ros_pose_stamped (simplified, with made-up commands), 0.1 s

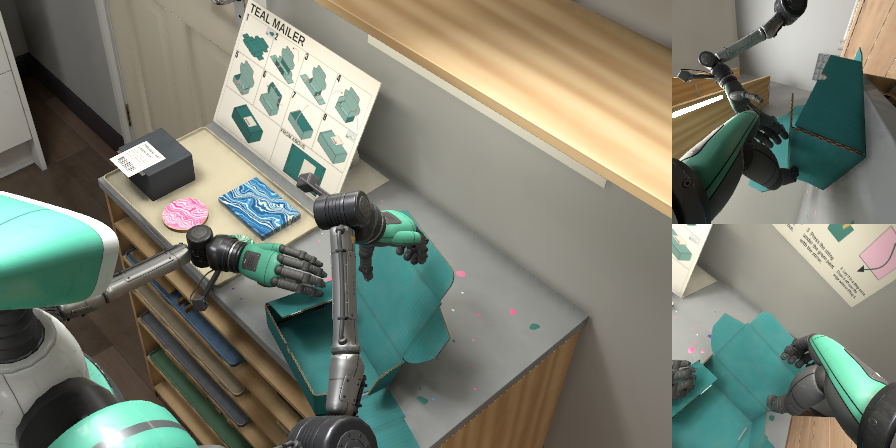R 599 -46 1047, 2 -1 -100, 100 0 2, 61, tips 15 9 125, 21 85 125, 4 85 125, -12 85 122, -28 86 109. L 555 92 897, 67 -60 -43, 19 71 -68, 44, tips 15 -17 124, 21 -77 125, 4 -76 125, -13 -77 121, -27 -79 109. Base. Camera -104 -717 2083, 47 53 -70, 75 -66 1
right_pose: {position: {x: 0.5995, y: -0.0457, z: 1.0467}, orientation: {x: 0.709, y: 0.705, z: 0.005, w: 0.011}}
right_gripper: {position: 0.0607}
right_thumb: {thumb_x: 0.0153, thumb_y: 0.0094, thumb_z: 0.1247}
right_index: {index_x: 0.0211, index_y: 0.0847, index_z: 0.1255}
right_middle: {middle_x: 0.0041, middle_y: 0.0855, middle_z: 0.1253}
right_ring: {ring_x: -0.0122, ring_y: 0.0854, ring_z: 0.1220}
right_little: {little_x: -0.0275, little_y: 0.0856, little_z: 0.1094}
left_pose: {position: {x: 0.5551, y: 0.0918, z: 0.8970}, orientation: {x: -0.053, y: 0.845, z: -0.377, w: 0.375}}
left_gripper: {position: 0.0443}
left_thumb: {thumb_x: 0.0147, thumb_y: -0.0174, thumb_z: 0.1240}
left_index: {index_x: 0.0213, index_y: -0.0769, index_z: 0.1254}
left_middle: {middle_x: 0.0040, middle_y: -0.0764, middle_z: 0.1252}
left_ring: {ring_x: -0.0127, ring_y: -0.0767, ring_z: 0.1215}
left_little: {little_x: -0.0272, little_y: -0.0790, little_z: 0.1086}
base: {forward: 0.0000, left: 0.0000, turn_left: 0.000}

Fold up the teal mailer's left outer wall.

right_pose: {position: {x: 0.6538, y: -0.0492, z: 1.0565}, orientation: {x: 0.723, y: 0.690, z: 0.028, w: 0.032}}
right_gripper: {position: 0.0399}
right_thumb: {thumb_x: 0.0159, thumb_y: 0.0202, thumb_z: 0.1232}
right_index: {index_x: 0.0211, index_y: 0.0793, index_z: 0.1250}
right_middle: {middle_x: 0.0041, middle_y: 0.0828, middle_z: 0.1248}
right_ring: {ring_x: -0.0122, ring_y: 0.0834, ring_z: 0.1220}
right_little: {little_x: -0.0276, little_y: 0.0851, little_z: 0.1096}
left_pose: {position: {x: 0.5559, y: 0.0922, z: 0.8940}, orientation: {x: -0.053, y: 0.847, z: -0.374, w: 0.374}}
left_gripper: {position: 0.0412}
left_thumb: {thumb_x: 0.0152, thumb_y: -0.0173, thumb_z: 0.1250}
left_index: {index_x: 0.0218, index_y: -0.0713, index_z: 0.1246}
left_middle: {middle_x: 0.0048, middle_y: -0.0758, middle_z: 0.1245}
left_ring: {ring_x: -0.0127, ring_y: -0.0770, ring_z: 0.1215}
left_little: {little_x: -0.0272, little_y: -0.0791, little_z: 0.1086}
base: {forward: 0.0000, left: 0.0001, turn_left: 0.000}
